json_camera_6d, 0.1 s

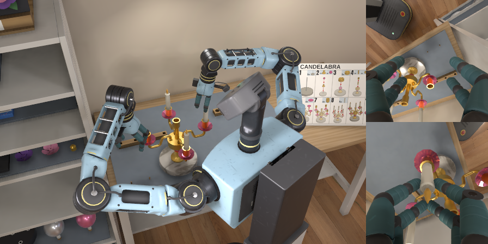R 77 -65 1524, -12 73 67, -21 64 -74, 14, tips 19 -15 131, 19 16 131, -19 6 127, -19 -6 127. L -178 70 1294, 5 66 75, -97 -14 19, 65, tips 18 40 131, 19 -41 131, -19 -40 131, -19 40 131. Base. Camera 1285, -3 -73 -68
{"right": {"position": [0.077, -0.065, 1.524], "rotation": [0.970, 0.229, -0.080, -0.212, 0.641, -0.738], "gripper": 0.014, "thumb": [0.019, -0.015, 0.131], "index": [0.019, 0.016, 0.131], "middle": [-0.019, 0.006, 0.127], "ring": [-0.019, -0.006, 0.127]}, "left": {"position": [-0.178, 0.070, 1.294], "rotation": [-0.232, 0.738, -0.633, -0.971, -0.139, 0.193], "gripper": 0.065, "thumb": [0.018, 0.040, 0.131], "index": [0.019, -0.041, 0.131], "middle": [-0.019, -0.040, 0.131], "ring": [-0.019, 0.040, 0.131]}, "base": [0.000, 0.000, 0.000]}

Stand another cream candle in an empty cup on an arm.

{"right": {"position": [0.077, -0.064, 1.524], "rotation": [0.970, 0.229, -0.080, -0.212, 0.640, -0.738], "gripper": 0.012, "thumb": [0.019, -0.016, 0.131], "index": [0.019, 0.017, 0.131], "middle": [-0.019, 0.007, 0.128], "ring": [-0.019, -0.007, 0.127]}, "left": {"position": [-0.178, 0.070, 1.294], "rotation": [-0.232, 0.739, -0.633, -0.971, -0.139, 0.193], "gripper": 0.065, "thumb": [0.019, 0.041, 0.131], "index": [0.019, -0.041, 0.131], "middle": [-0.019, -0.040, 0.131], "ring": [-0.019, 0.040, 0.131]}, "base": [0.000, 0.000, 0.000]}
